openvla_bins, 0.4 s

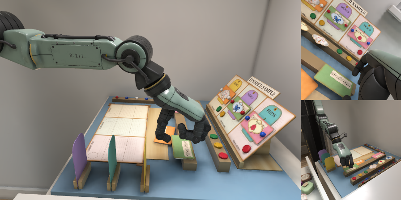R 82 111 540, -3 93 37, 100 4 -2, 34, tips 21 20 134, 21 93 136, 8 52 90, -13 48 80. Camera 378, 4 -93 -37

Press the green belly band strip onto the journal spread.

134 132 120 128 126 128 76 128 128 128 128 128 128 128 128 128 128 128 128
